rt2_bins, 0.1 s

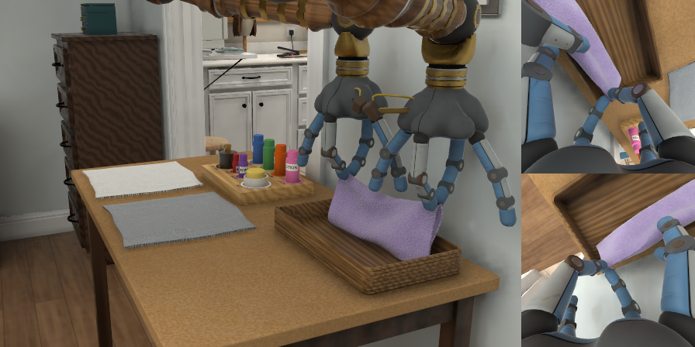R 780 -289 116, 0 0 -100, 94 33 0, 1, tips 0 -15 176, 116 0 177, -1 6 173, -116 0 176. L 749 -80 114, 0 1 -100, -94 -33 0, 2, tips 0 13 175, 116 0 177, 1 -9 174, -116 0 177. Base. Camera 162 -975 408, 40 88 -27, 91 -41 0

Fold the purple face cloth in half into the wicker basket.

0 126 128 127 128 128 128 254 128 128 128 128 128 128 128 128 128 128 128 128 127 128 128 128 128 128 255 128 128 128 128 128 128 128 128 128 128 128 128 128 128 128
